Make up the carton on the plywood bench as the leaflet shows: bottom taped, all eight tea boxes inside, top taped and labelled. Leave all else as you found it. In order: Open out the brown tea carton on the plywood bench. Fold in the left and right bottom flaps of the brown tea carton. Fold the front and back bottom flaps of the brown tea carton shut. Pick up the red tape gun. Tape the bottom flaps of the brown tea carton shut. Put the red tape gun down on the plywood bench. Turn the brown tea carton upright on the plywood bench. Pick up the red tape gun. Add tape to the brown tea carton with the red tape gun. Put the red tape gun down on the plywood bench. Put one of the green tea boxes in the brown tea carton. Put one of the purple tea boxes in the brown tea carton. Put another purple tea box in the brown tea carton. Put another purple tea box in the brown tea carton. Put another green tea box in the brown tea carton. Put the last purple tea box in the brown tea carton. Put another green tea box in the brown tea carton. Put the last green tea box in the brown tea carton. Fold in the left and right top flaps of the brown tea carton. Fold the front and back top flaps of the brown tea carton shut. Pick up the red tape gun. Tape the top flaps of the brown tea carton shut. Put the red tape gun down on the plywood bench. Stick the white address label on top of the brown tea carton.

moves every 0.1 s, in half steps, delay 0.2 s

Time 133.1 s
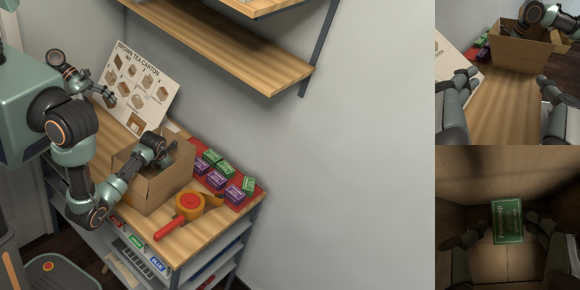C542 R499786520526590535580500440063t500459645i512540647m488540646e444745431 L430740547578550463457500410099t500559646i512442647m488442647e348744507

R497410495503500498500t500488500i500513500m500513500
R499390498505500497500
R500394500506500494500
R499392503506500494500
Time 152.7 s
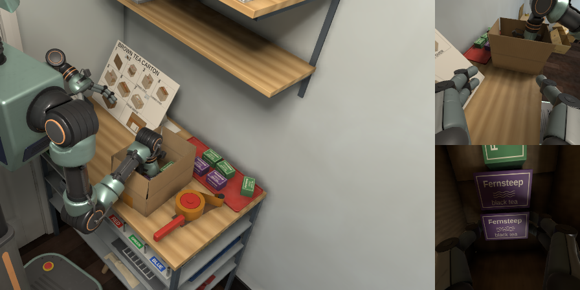C542 R481785497502600503580500440071t500452645i512541647m488541647e443745428 L430740547578550463457500410099t500559646i512442647m488442647e348744507

Rt500497500
hold
Rt500501500m500501500
hold
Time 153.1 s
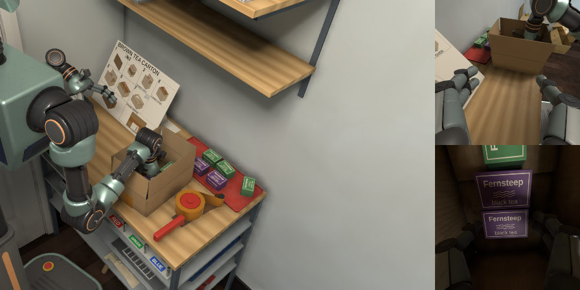C542 R481785497502600503580500440088t500446645i512551647m488551647e443745428 L430740547578550463457500410099t500559646i512442647m488442647e348744507

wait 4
R499500498
R501500497
hold
hold
hold
R501458502513500490500
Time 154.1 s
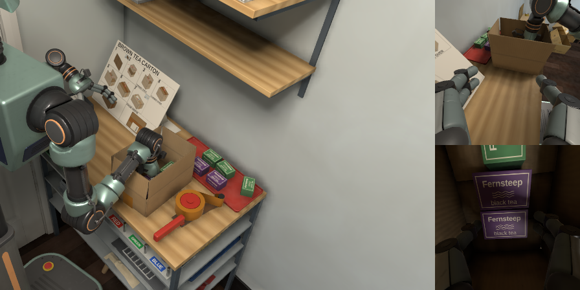C542 R482785497502600503580500440089t500447645i512552647m488552647e443745427 L430740547578550463457500410099t500559646i512442647m488442647e348744507

R505416504525500480500
R510398513527500479500
R517402525522500482500
R526404536520500483500
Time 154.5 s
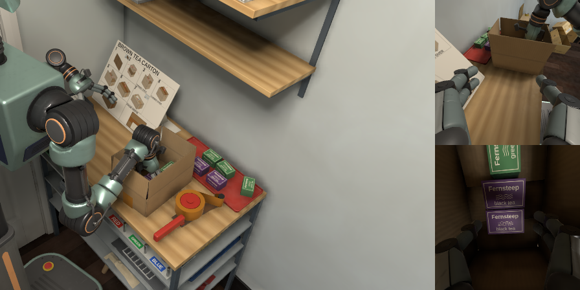C542 R482780498507599510580500440089t500447645i512552647m488552647e442745424 L430740548578550463457500410099t500559646i512442647m488442647e348744507

R531410544520500486500t500501500
R536416549518500487500i500499500m500499500
R537418550518500487500
R538422548518500487500
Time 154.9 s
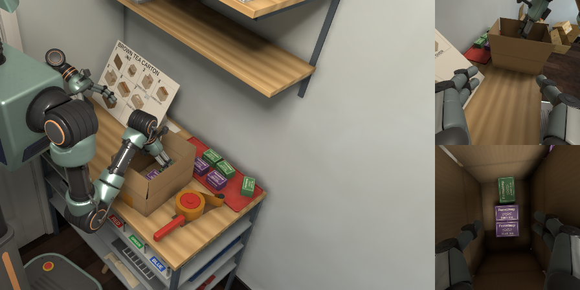C542 R487759504520595526580500440089t500447645i512552647m488552647e446745430 L430740547578550463457500410099t500559646i512442647m488442647e348744507

R543428544519500484500
R558448542513500490500
R575470544507500496500
R588486543502500499500
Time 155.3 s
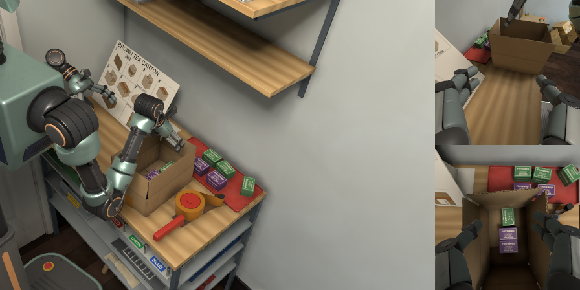C542 R497740517530587539580500440087t500447645i512552647m488552647e456743440 L430740547578550463457500410099t500559646i512442647m488442647e348744507

R593496543498500501500
R584510536494500506500
R571524533489502509500
R552550525482504513500
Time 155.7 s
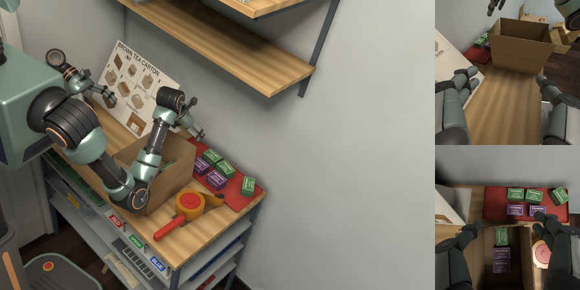C542 R515736526531586541580500440087t500447645i512552647m488552647e475736445 L431740547578550463457500410099t500559646i512442647m488442647e348744506

R532576518476506519500
R516592511471508522500
R508598509470508525500
R505598509470508525500
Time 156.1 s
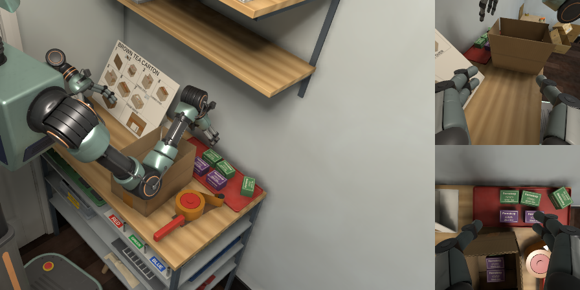C542 R528747532522593528578501437087t500447645i512552647m488552647e481731454 L430740547578550463457500410099t500559646i512442647m488442647e348744506

R502590508472506524500
R499560505483504515500
R497524499493502504500
hold
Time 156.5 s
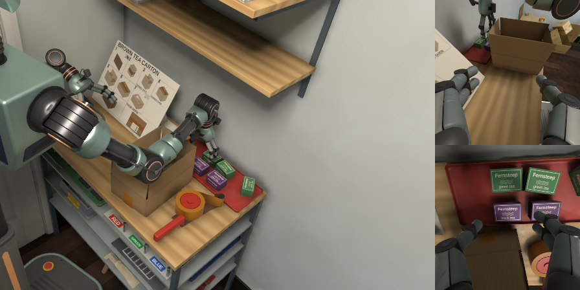C542 R529769534504600506574501433087t500447645i512552647m488552647e480725467 L430740547578550463457500410099t500559646i512442647m488442647e348744506

R498496497500500500500
hold
hold
R497532499
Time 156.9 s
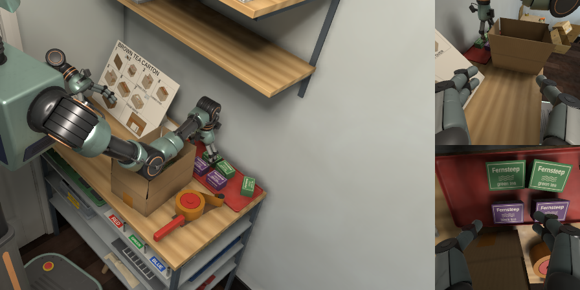C542 R529772534502600503574500432087t500447645i512552647m488552647e480724469 L430740547578550463457500410099t500559646i512442647m488442647e348744506

R496562498
R495562496
R497540499
R497526499
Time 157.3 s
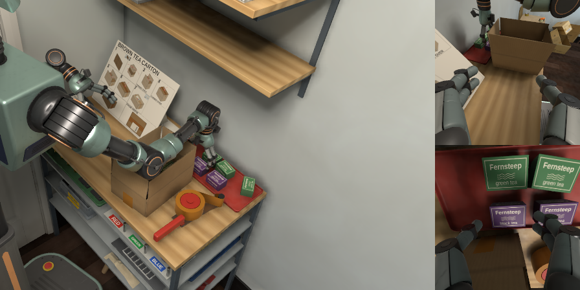C542 R529779534502600502574500432087t500447645i512552647m488552647e480725469 L430740547578550463457500410099t500559646i512442647m488442647e348744506

R499518498
R498508497
R499502498
hold
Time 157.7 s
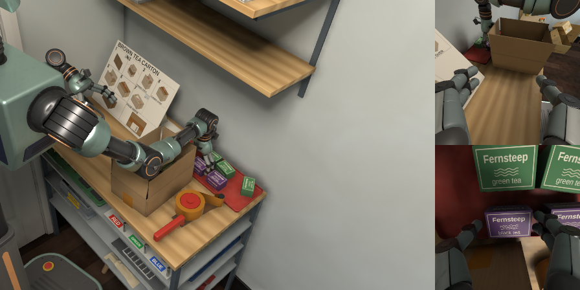C542 R529786534502600502574500432087t500447645i512552647m488551647e479725469 L430740547578550463457500410099t500559646i512442647m488442647e348744506

Rt500504500i500496500m500496500
Rt500511500i500488500m500488500
Rt500511500i500488500
Rt500509500i500495500m500495500
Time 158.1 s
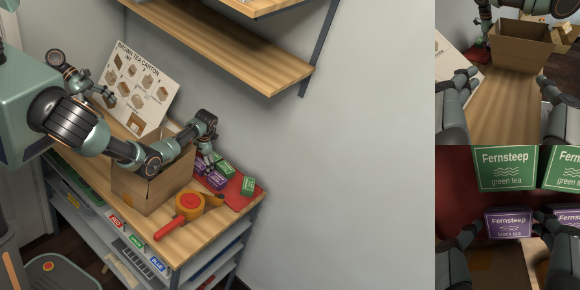C542 R529787534502600502574500432086t500448645i512551647m488551647e479725469 L430740547578550463457500410099t500559646i512442647m488442647e348744506

Rt500496500
Rt500498500i500497500m500497500
Rt500503500i500493500m500493500
Rt500510499i500489499m500489499
R498494497
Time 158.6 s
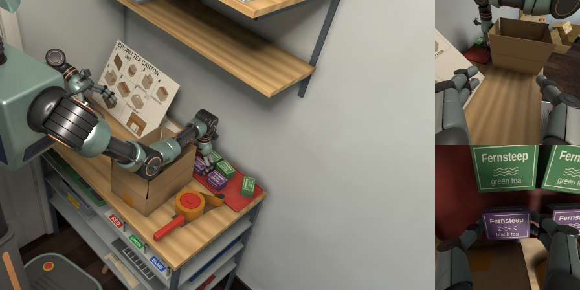C542 R529787534502600503574500432072t500454646i512543647m488543647e479725469 L430740547578550463457500410099t500559646i512442647m488442647e348744506

R498482497t500512499i500490499m500490499
R499464498t500512499i500490499m500490499
R498436501
R497416499
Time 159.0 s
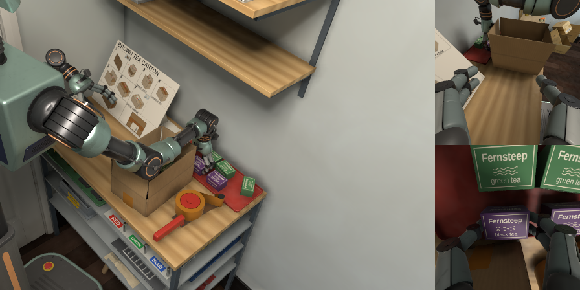C542 R529785534502600503574500432067t500455645i512539647m488539647e479726469 L430740547578550463457500410099t500559646i512442647m488442647e348744506

R499440498
hold
R497498499
R497498499
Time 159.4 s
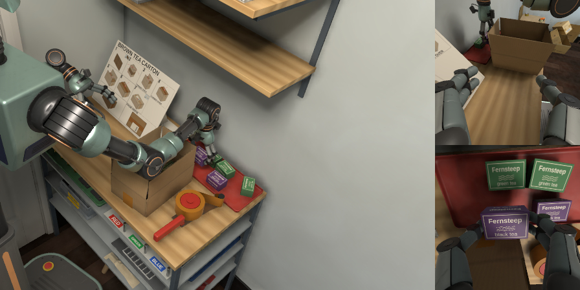C542 R529772534502600503574500432067t500455645i512539647m488539647e480725468 L430740547578550463457500410099t500559646i512442647m488442647e348744506

R497490499502500499500
R495458496512498488500
R491422493523494480500
R487400489530492475500
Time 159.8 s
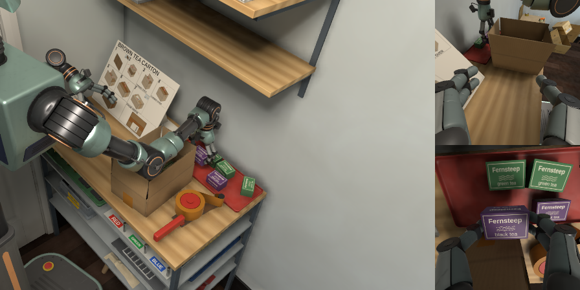C542 R529772534502600503574500432067t500455645i512539647m488539647e480725468 L430740547578550463457500410099t500559646i512442647m488442647e348744506

R486394488531492474500
R478398487530492475500
R472406484528492476500
R453430476522494482500
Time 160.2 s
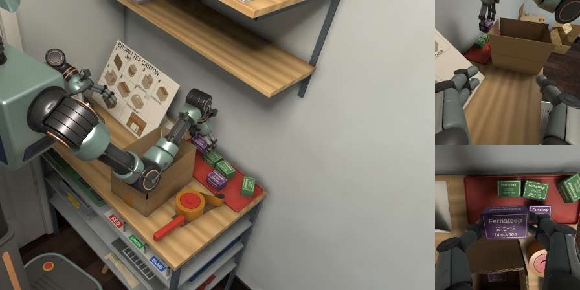C542 R527752533519595524577500436067t500455645i512539647m488539647e479731457 L430740547578550463457500410099t500559646i512442647m488442647e348744506

R430456465516498488500
R411478455510500494500
R399492451505498497500
R406512451500500500500
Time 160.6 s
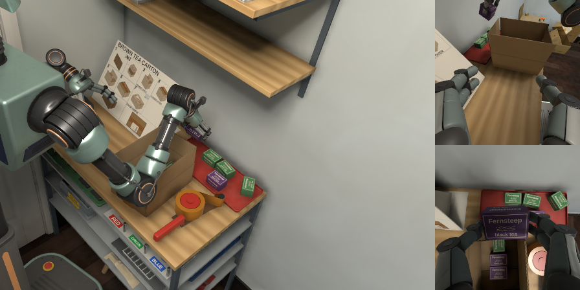C542 R520738529530587539580500440067t500455645i512539647m488539647e476735446 L430740547578550463457500410099t500559646i512442647m488442647e348744506

R420532452493500504500
R438552451487500510500
R450568448481500516500
R455578443476500519500
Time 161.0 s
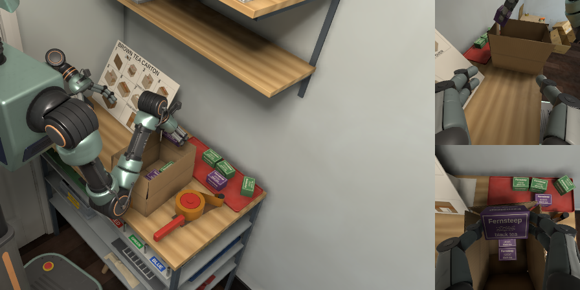C542 R498739517531586541580500440067t500455645i512539647m488539647e457743440 L430740547578550463457500410099t500559646i512442647m488442647e348744506

R454578439476500519500
R450574432475500520500
R446570429474500518500
R447566431475500517500
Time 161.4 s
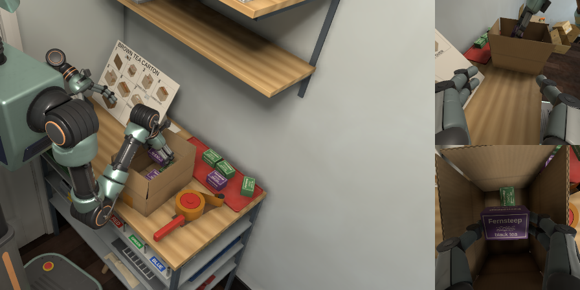C542 R488755505520594527580500440067t500455645i512539647m488539647e447745431 L430740547578550463457500410099t500559646i512442647m488442647e348744507

R445566430475500520500
R459558447478500518500
R478550471482500513500
R494546490487500510500
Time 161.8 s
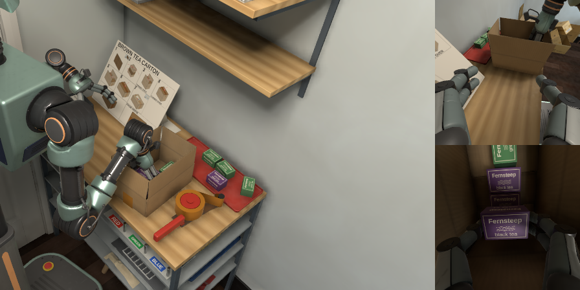C542 R478769492509599511580500440067t500455645i512539647m488539647e438744421 L430740547578550463457500410099t500559646i512442647m488442647e348744507

R500542500492500507500
R500536500495500503500
R499522498498500501500i500491499m500491499
R499512498t500505500i500496500m500496500
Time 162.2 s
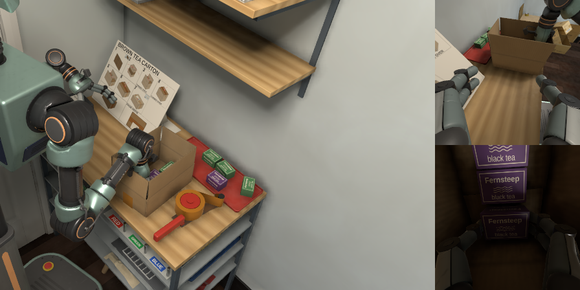C542 R474782486498600498580500440067t500455645i512539647m488539647e438744420 L430740548578550463457500410099t500559646i512442647m488442647e348744507

Rt500499500i500501500m500501500
Rt500498500i500502500m500502500
Rt500497500i500503500m500503500
Rt500497500i500504500m500504500
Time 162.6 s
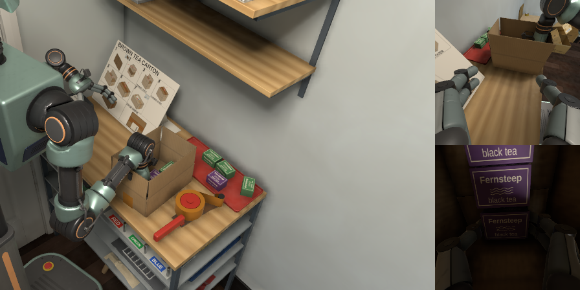C542 R474785486498600497580500440068t500454645i512540647m488539647e437744420 L430740547578550463457500410099t500559646i512442647m488442647e348744507

Rt500492500i500510500m500511500
Rt500494500i500510500
Rt500496500i500508500m500508500
hold
